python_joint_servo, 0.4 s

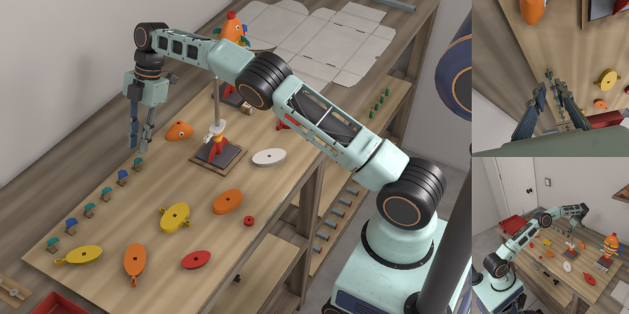R joints 1 64 -19 41 39 82 73, 710 12 94, 0 37 -93, -100 1 0, 25. Torso joints 354. Base. Camera -76 821 1121, 37 -61 -70, -85 -52 0
arm.servo_j([0.019, 1.125, -0.332, 0.712, 0.674, 1.437, 1.277])
arm.gripper.move(0.025)
torso.move(0.354)
base.move(0.000, 0.000, 0.000)

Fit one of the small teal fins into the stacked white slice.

arm.servo_j([0.024, 1.127, -0.325, 0.714, 0.681, 1.428, 1.269])
